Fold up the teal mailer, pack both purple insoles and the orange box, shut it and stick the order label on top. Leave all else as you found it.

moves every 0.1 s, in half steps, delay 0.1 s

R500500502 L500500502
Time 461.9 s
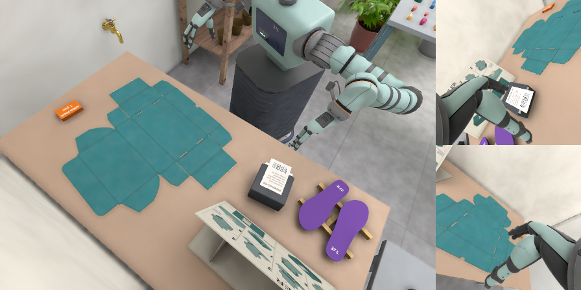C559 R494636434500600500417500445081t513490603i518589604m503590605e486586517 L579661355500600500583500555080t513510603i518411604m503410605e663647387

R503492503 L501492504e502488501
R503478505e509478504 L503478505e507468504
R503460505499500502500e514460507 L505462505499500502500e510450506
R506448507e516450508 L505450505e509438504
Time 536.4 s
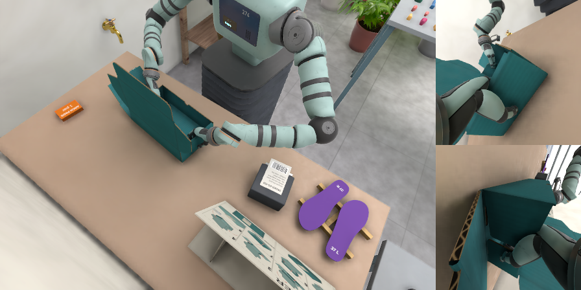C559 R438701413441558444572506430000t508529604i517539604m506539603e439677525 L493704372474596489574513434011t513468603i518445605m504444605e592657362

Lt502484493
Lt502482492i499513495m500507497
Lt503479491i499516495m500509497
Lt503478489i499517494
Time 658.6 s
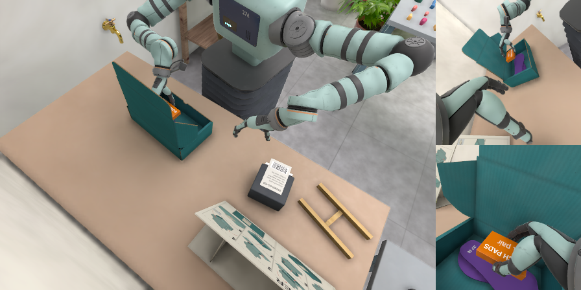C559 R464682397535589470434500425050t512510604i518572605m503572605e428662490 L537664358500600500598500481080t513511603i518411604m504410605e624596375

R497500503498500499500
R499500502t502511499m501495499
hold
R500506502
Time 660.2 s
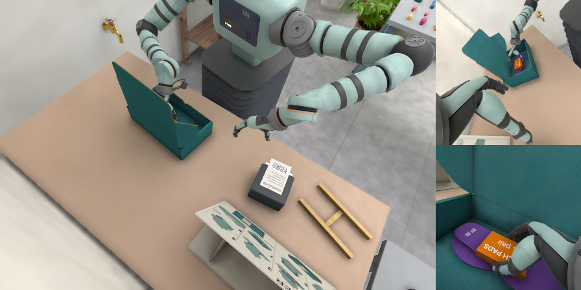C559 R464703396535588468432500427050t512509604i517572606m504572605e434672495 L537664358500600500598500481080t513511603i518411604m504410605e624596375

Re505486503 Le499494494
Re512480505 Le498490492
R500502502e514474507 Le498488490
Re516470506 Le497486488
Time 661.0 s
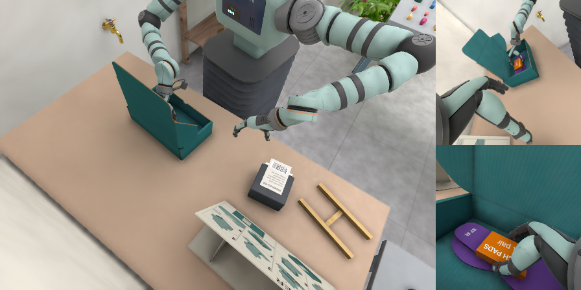C559 R463704396535588468432500427050t512509604i517572606m504572605e438662497 L537664358500600500598500481080t513511603i518411604m504410605e623592372

Re513476503 L500500502e497488495
R501500504e511480502 L500498502e497490497
R500498502e508486500 Le500492498
Re504492501
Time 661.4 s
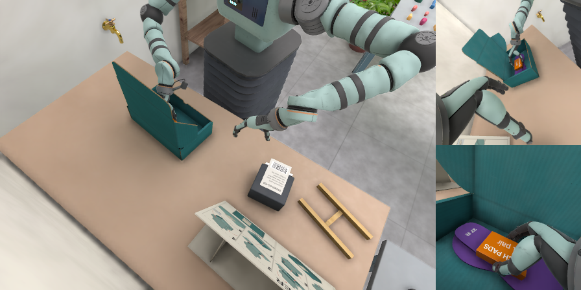C559 R464704396535588468432500427050t512509604i517572606m504572605e441656498 L537664358500600500598500481080t513511603i518411604m504410605e622589371

hold
hold
Rt501511499i500494500m500496500 L493494506500498500500
Rt501505500i500497500m500498500 L461476524499484502500
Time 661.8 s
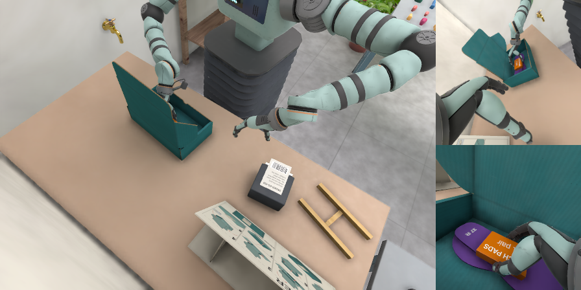C559 R464704396535588468432500427050t512509604i517572606m504572605e442655498 L537664358500600500598500481080t513511603i518411604m504410605e622588370

Rt500499500i500501500m500500499 L426460543498470507500
Rm500501500 L410450553498464509500
Rt500499500i500502500m500502500 L407450556498462507500
Rt500498500i500502500m500502500 L406448552496460509500
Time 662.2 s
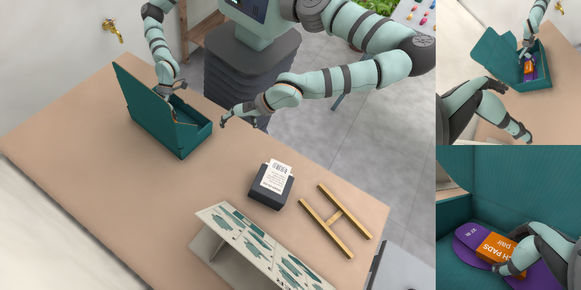C559 R464703396535588468432500427053t512508604i517573606m504573605e442655498 L526658364497600499600502496080t513511603i518411604m504410605e617590367

R501492504t500497500i500503500m500503500 L407448549497458511500
R506450509t500490500i500509500m500508500 L408450551498460511500
R508408515500496502500t500489500i500509500m500508500 L408448553498460509500
R504400526502482508500i500505500e452448507 L408448553498460509500
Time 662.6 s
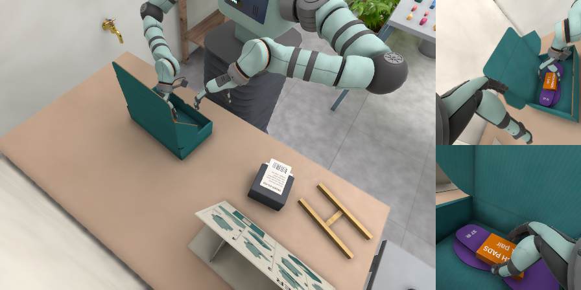C559 R464699396535588468432500427061t512504605i517577606m504577605e441654498 L502645377492599494595510529080t513511603i518411604m504410605e597596358

R498412533504468516500e443432512 L408450551496460509500e347478498
R492438537505458519500i501500500e445428518 L407450549496462509500e346460517
R485462541505452521500 L408450543498462507500
R479474548506448523500 L405458515499466504500
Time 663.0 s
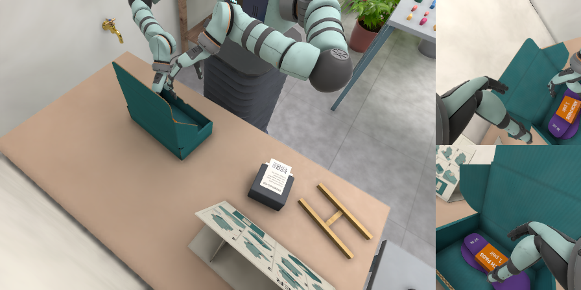C559 R463681403531592477449495414075t512495604i517583606m504583605e430642501 L481634388488599489582516555080t513511603i518411604m504410605e563592357

R468478555506448523500 L405466480501472504500
R453482567505450521500 L413478445502478501500
R441484578505454521500 L426494423502486501500
R432488583505458519500 L449516434497492505500
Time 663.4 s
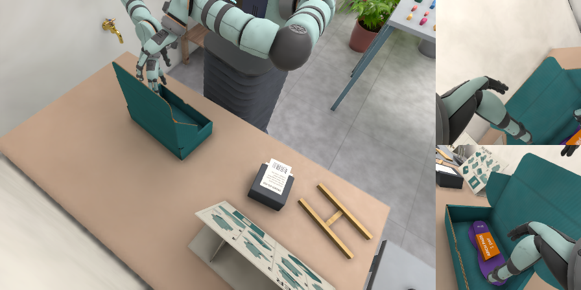C559 R456676416520597490485493401076t512495604i518583606m504583605e422626510 L460626385490599487568516572080t513511603i518411604m504410605e543587365

R427490588504460517500 L471532456494496508500
R427484590504464516500 L488526478494498508500
R430476591503470514500 L500510492497500505500
R433466590503476512500 L504502499
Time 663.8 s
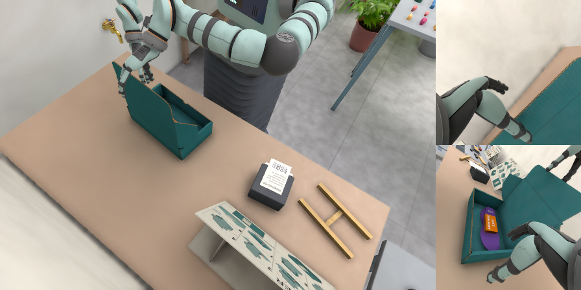C559 R442673432509600497513495401076t512495604i518583606m504583605e419609527 L452630375488598485564520574080t513511603i518411604m504410605e540592366

R439462589502480510500
R450466574504486507500
R462472555503490503500
R478484530
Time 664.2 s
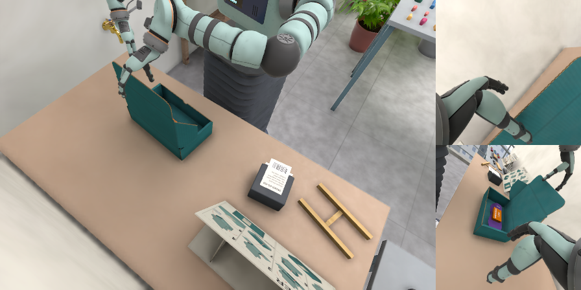C559 R427665453501600499531499405076t512495604i518583606m504583605e424598543 L452631375486598484564521574080t513511603i518411604m504410605e540593365

hold
R500500502500500502500
hold
hold
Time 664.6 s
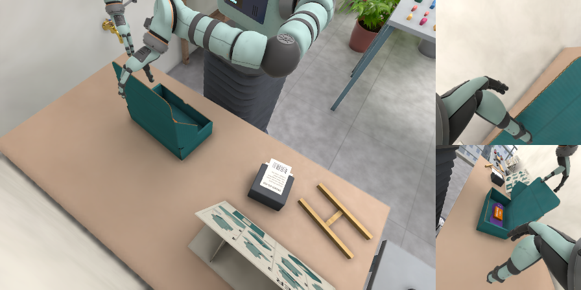C559 R424663457500600500533500406076t512495604i518583606m504583605e425596546 L452631374486598484564521574080t513511603i518411604m504410605e540593365

hold
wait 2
R504500499
hold
L504498501
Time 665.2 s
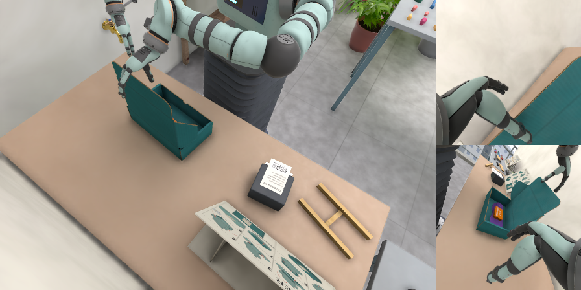C559 R424663457500600500533500406076t512495604i518583606m504583605e425596546 L452631374486598484564521574080t513511603i518411604m504410605e540593365

R502500501
hold
L500518498497500503500
L497548495490500509500
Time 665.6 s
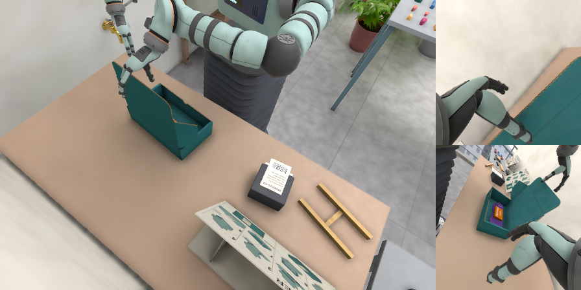C559 R424663457500600500533500406076t512495604i518583606m504583605e425596546 L452630375486598484564521574080t513511603i518411604m504410605e541593365

L496566493483500514500
L499564496481500515500
L502548501481500515500
L508528506481500517500
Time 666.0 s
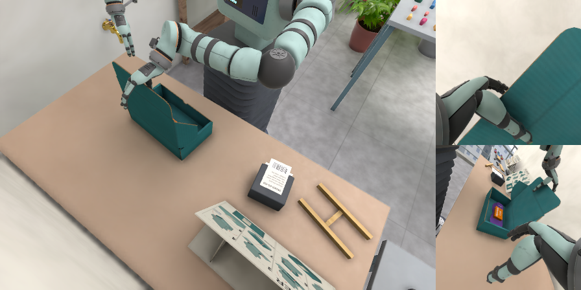C559 R424663457500600500533500406076t512495604i518583606m504583605e425596546 L450644373477593472561536570080t513511603i518411604m504410605e540602365

L511512510482500519500
L511506510481500517500
L509512510483500514500
L509520510486500512500
